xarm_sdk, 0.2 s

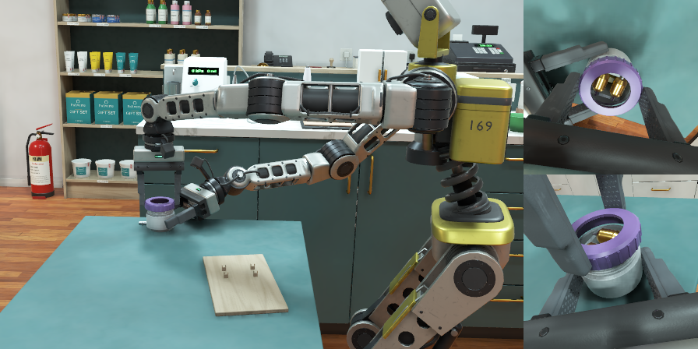R 613 160 24, 61 73 -31, 76 -65 0, 64. L 618 167 72, 0 0 -100, 92 39 0, 68. Base. Camera 55 1449 493, 24 -94 -25, -97 -25 3
right.set_servo_cartesian([612.9, 160.5, 24.0, -179.3, -72.1, 49.1])
right.set_gripper_position(494)
left.set_servo_cartesian([617.9, 167.3, 71.8, 179.9, 0.1, 113.3])
left.set_gripper_position(524)
base.move(0.0, 0.0, 0.0)

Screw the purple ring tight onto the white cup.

right.set_servo_cartesian([612.9, 160.5, 24.1, -179.1, -72.0, 48.9])
right.set_gripper_position(417)
left.set_servo_cartesian([617.9, 167.3, 67.8, 179.8, 0.0, 113.3])
left.set_gripper_position(449)
